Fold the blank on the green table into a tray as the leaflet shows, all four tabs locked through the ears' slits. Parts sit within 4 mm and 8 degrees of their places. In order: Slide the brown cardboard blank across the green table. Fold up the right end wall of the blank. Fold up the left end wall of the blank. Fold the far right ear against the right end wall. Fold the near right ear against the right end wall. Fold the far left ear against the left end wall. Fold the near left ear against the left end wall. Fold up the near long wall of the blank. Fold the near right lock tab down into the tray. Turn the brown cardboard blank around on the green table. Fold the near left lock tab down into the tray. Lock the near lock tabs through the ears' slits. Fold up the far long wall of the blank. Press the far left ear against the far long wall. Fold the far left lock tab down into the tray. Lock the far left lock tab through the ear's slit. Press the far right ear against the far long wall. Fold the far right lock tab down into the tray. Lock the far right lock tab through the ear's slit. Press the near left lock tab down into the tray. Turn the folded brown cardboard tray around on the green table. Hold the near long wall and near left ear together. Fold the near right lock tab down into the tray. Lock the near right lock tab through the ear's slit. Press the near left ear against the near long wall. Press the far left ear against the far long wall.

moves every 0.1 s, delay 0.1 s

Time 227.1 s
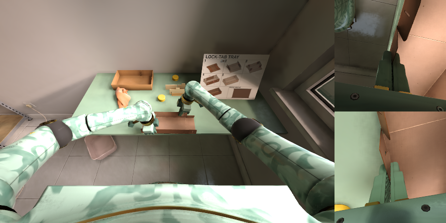C554 R519650352480598495499494400004e566587292 L481652322517599502503497600000e408583288 E500554

hold
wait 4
R500500499501500500524
R500499499502500500500
R500499499502500500500
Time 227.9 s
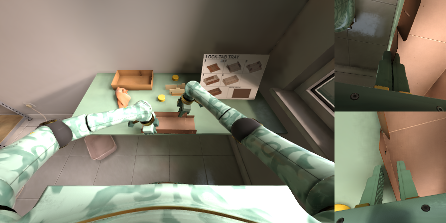C554 R519650352480598495499495400028e566587292 L481652322517599502503497600000e408583288 E500554

hold
hold
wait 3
R501478500501500500500
R502458499502498501500
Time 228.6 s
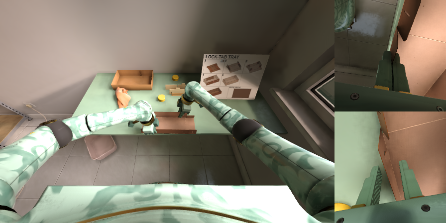C554 R519650352480598497499496400028e567587291 L481652322517599502503497600000e408583288 E500554

R506462497504492501500
R510478494506487501500
R512490494507484501500
R512495494507484502500
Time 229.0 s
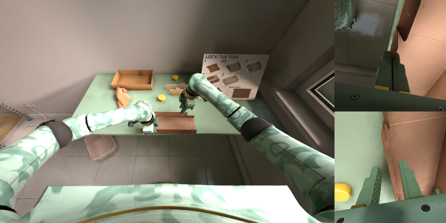C554 R521636351479598501509503400028e575586291 L481652322517599502503497600000e408583288 E500554

R511497494508484502500
R511498494508484502500
R511498494508484501500
R512498494508484501503
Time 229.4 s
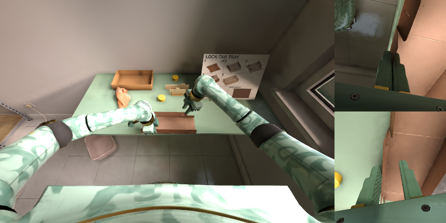C554 R526635348475597506532514406028e583588287 L481652322517599502503497600000e408583288 E500554

R512497494508484502500
R512498494508484502500
R511498494508484502500
R511498494508484501500
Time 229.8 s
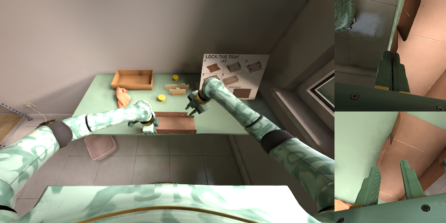C554 R531634346471595511553525419031e590589282 L481652322517599502503497600000e408583288 E500554

R510499494508484501500
R509502494508484502500
R507504494508485502500
R507506494508484502500
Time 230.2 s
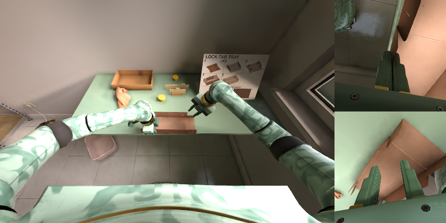C554 R535634343466593514569535437031e596590276 L481652322517599502503497600000e408583288 E500554

R506507495508484501500
R506507496508484501503
R505508495508484502500
R505507494508485502500
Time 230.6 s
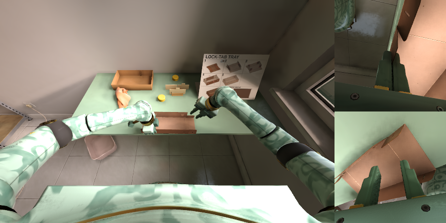C554 R538637341460590516581543460031e599591272 L481652322517599502503497600000e408583288 E500554

R506507494508485501500
R506508495508484501500
R505512495508485502500
R505517495507487502500
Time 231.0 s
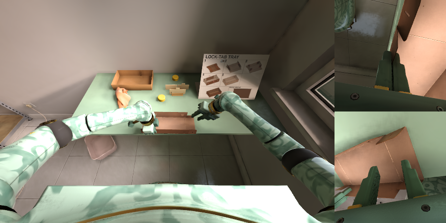C554 R540640339454587516586548484034e602592267 L481652322517599502503497600000e408583288 E500554

R503520496504492501500
R501520499501497500500
R500513500
hold
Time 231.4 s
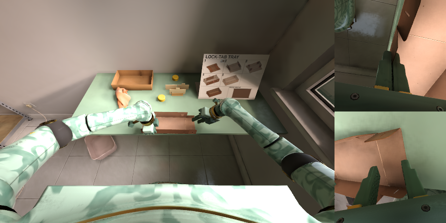C554 R541648338450586515586550498034e601594265 L481652322517599502503497600000e408583288 E500554

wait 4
R500499500
hold
hold
hold
R499498496500499504508
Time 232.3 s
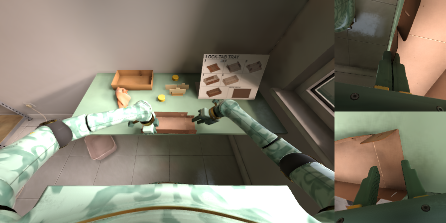C554 R541649338451586515587550498034e600594265 L481652322517599502503497600000e408583288 E500554

R498497493499499508517
R498497491499499510500
R498496489499499510511
R497495482498498511500
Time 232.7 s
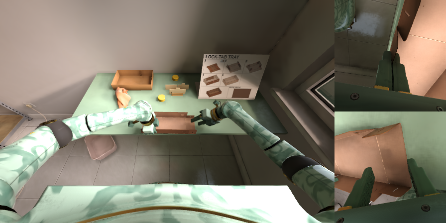C554 R541648335443581513581558499051e602595262 L481652322517599502503497600000e408583288 E500554

R497496475498498512500
R496497476499499509500
R494498483500500505500
R492499492
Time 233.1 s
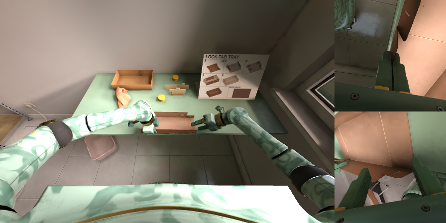C554 R539647327431571511572570499062e605596255 L480652322517599502503497600000e408583288 E500554

R491500497
R492497500500499498500
R494494500500500496500
R494492500499500495500
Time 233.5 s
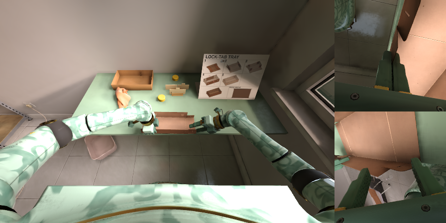C554 R536646325430571511571570499062e605596254 L481652322517599502503497600000e408583288 E500554

R491492499499500494500
R489491500500500493500
R488491500500500493500e494501509
R486492500500500493500
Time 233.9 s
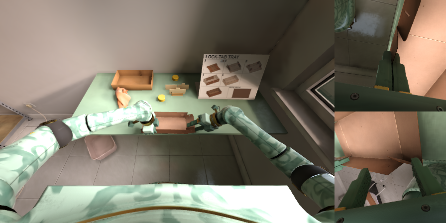C554 R533643325437577510578563499062e605595257 L481652322517599502503497600000e408583288 E500554

R485494499500500492500
R483495500499500492500
R484497500499500493500
R490498500500499495500
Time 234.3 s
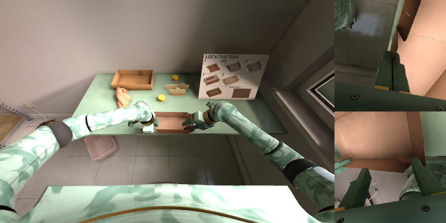C554 R527640325447584510584554498062e601595262 L480652322517599502503497600000e408583289 E500554

R496499499
R499500499500500500500
hold
hold
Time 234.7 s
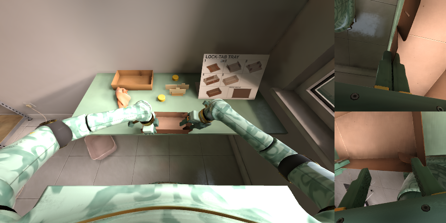C554 R524639325451586510587550499062e599595265 L480652322517599502503497600000e408583288 E500554

hold
hold
R503496500
R508493501500500500493
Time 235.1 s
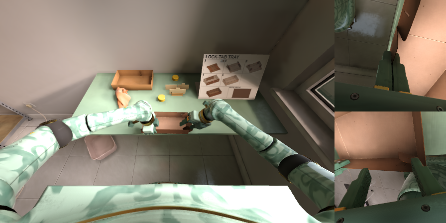C554 R524639325450586510587550499062e599595264 L481652322517599502503497600000e408583288 E500554

R513494513500500497500
R517501524500500494492
R522513527502501491500
R523523523504502490495
